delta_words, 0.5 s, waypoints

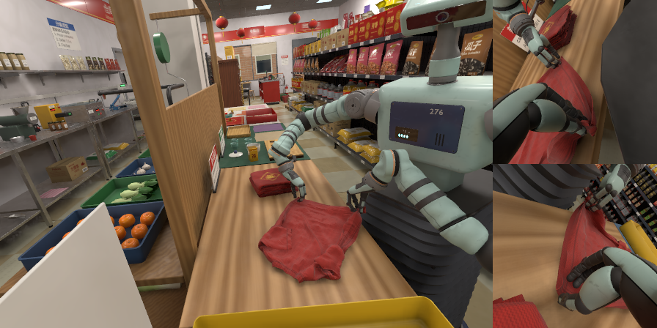R 159 500 827, -1 100 0, 48 0 -87, 19, tips 13 24 104, 18 56 105, 4 56 106. L 331 471 666, 7 99 -7, 80 -10 -60, 0, tips 10 -34 106, 19 -42 106, 4 -46 107. Base. Camera 1333, -4 37 93, 99 10 0

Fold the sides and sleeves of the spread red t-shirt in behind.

R down 1 tipaway 0 open 1t500500500i500500501m499500500 L left 19 up 14 away 17 tipnear 6 tipright 6t506474490i497515493m500510495 B500500500
